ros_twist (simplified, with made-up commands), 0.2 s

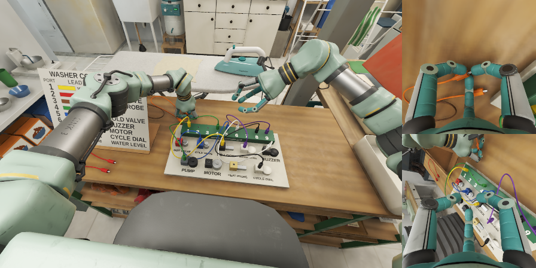R 564 -76 1029, 0 71 -70, 0 -70 -71, 34, tips 0 -25 147, 21 12 147, -21 12 147. L 677 140 822, 20 -2 -98, -53 -84 -9, 12, tips 0 13 132, 13 -6 133, -13 -7 133. Base. Camera 103 8 1406, 62 7 -78, 12 -99 0

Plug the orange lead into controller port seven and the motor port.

right_twist: {linear: {x: 0.000, y: 0.000, z: 0.000}, angular: {x: 0.00, y: 0.00, z: 0.00}}
right_gripper: {position: 0.034}
right_thumb: {thumb_x: 0.000, thumb_y: 0.000, thumb_z: 0.000}
right_index: {index_x: 0.000, index_y: 0.000, index_z: 0.000}
right_middle: {middle_x: 0.000, middle_y: 0.000, middle_z: 0.000}
left_twist: {linear: {x: -0.006, y: -0.005, z: 0.109}, angular: {x: -0.04, y: 0.01, z: 0.13}}
left_gripper: {position: 0.000}
left_thumb: {thumb_x: 0.000, thumb_y: -0.011, thumb_z: -0.005}
left_index: {index_x: -0.019, index_y: 0.006, index_z: -0.011}
left_middle: {middle_x: 0.014, middle_y: 0.009, middle_z: -0.014}
cmd_vel: {linear: {x: 0.000, y: 0.000}, angular: {z: 0.00}}
